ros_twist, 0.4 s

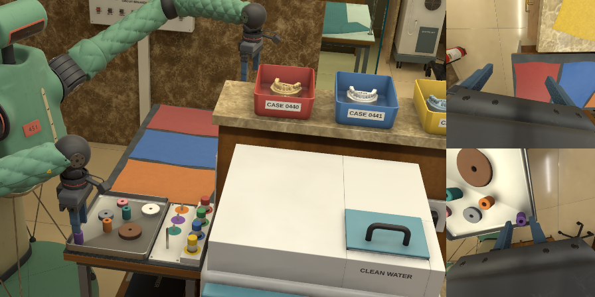R 576 -394 66, 1 0 -100, 24 -97 0, 35. L 699 501 184, 0 0 -100, 0 -100 0, 110. Base. Camera 1360 -1414 998, -32 81 -49, 92 39 4

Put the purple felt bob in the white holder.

right_twist: {linear: {x: -0.016, y: -0.004, z: -0.069}, angular: {x: 0.00, y: 0.00, z: 0.00}}
right_gripper: {position: 0.035}
left_twist: {linear: {x: 0.001, y: 0.000, z: -0.001}, angular: {x: 0.00, y: 0.00, z: 0.00}}
left_gripper: {position: 0.110}
cmd_vel: {linear: {x: 0.000, y: 0.000}, angular: {z: 0.000}}
